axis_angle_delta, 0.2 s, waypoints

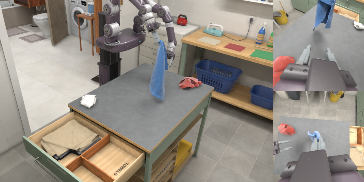R 499 -195 1327, 54 -1 -84, 22 -96 15, 5. L 453 51 1040, 27 -77 -57, -94 -33 -1, 51. Base. Camera 1362 -1584 1911, -51 69 -52, 79 61 4

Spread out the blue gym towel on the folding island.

right position: 0.0 0.0 0.0; rotation: -0.53 -0.02 0.85 6.1; gripper: 0.6
left position: 0.2 -2.0 -0.6; rotation: 0.92 0.37 -0.14 0.6; gripper: 4.8
base: 0.0 0.0 0.0
